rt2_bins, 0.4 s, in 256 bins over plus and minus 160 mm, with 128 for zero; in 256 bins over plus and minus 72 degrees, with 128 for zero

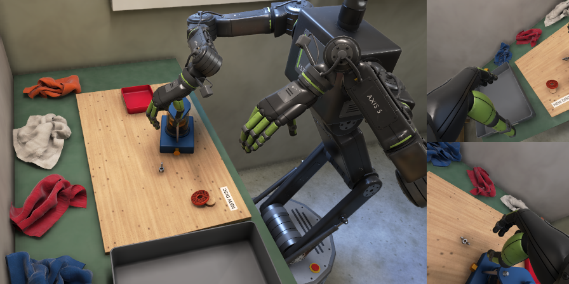R 540 -16 176, 2 0 -100, 99 -14 2, 36, tips 15 21 124, 23 72 126, 6 72 125, -10 40 66, -22 39 59. L 400 303 372, 0 0 -100, -100 0 0, 96, tips 15 12 123, 21 -106 124, 4 -106 125, -13 -107 122, -28 -104 102. Base. Camera 778 849 926, -31 -67 -67, -94 34 9

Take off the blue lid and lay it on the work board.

0 110 102 152 128 128 143 160 128 128 128 128 128 128 128 128 128 128 128 128 128 128 128 128 128 128 128 128 128 0 128 128 128 128 128 128 128 128 128 128 128 128 128 128 128 128 128 128
